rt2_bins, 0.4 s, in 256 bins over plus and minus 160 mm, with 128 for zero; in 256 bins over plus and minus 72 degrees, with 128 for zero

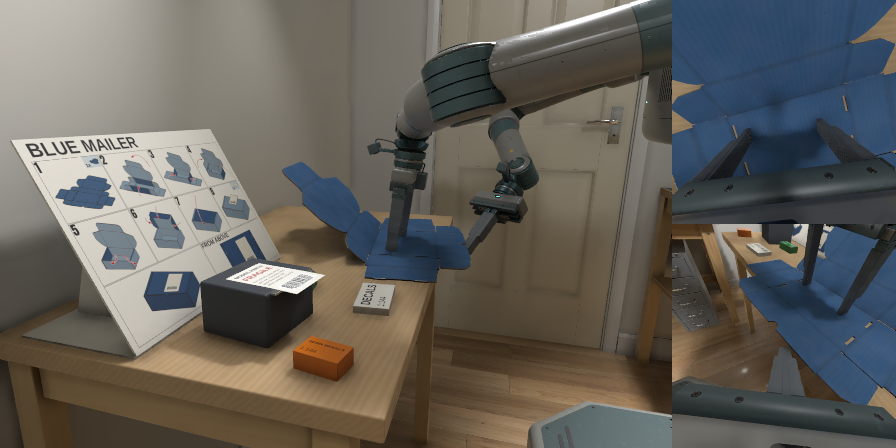R 460 -54 740, 45 63 -63, 81 -58 0, 0. L 617 34 776, 12 0 -99, 1 -100 0, 118. Base. Camera 440 1036 1055, 30 -92 -24, -95 -31 0

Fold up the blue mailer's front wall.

0 142 123 166 133 124 138 255 128 128 128 128 128 128 19 128 128 128
